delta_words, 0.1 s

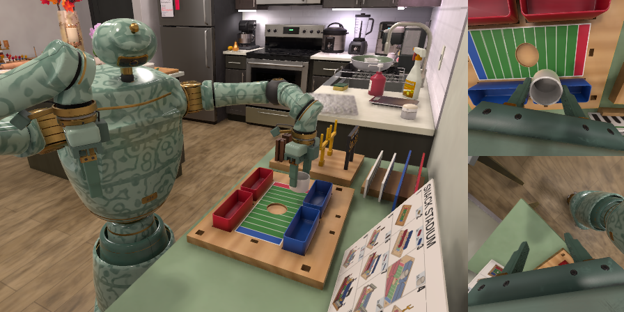R -272 294 535, 1 100 0, -53 1 85, 71. L 192 452 835, 0 100 0, 68 0 73, 57. Base. Camera 566, 0 41 91, 100 0 0

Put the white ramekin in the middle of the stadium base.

R right 0 L left 3 down 2 near 1 close 2 B500500500
